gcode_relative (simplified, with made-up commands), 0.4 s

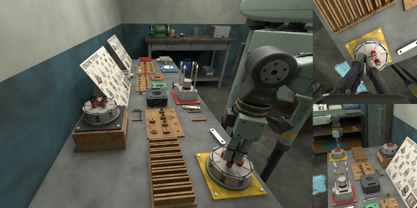R 555 48 103, 0 0 -100, -88 -48 0, 5. Base. Camera 903 116 431, -58 -64 -51, -75 67 1

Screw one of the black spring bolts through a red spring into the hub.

G91 G1 X-0.4 Y1.3 Z-0.3 A-0.1 B0.1 C-49.9 S0.0
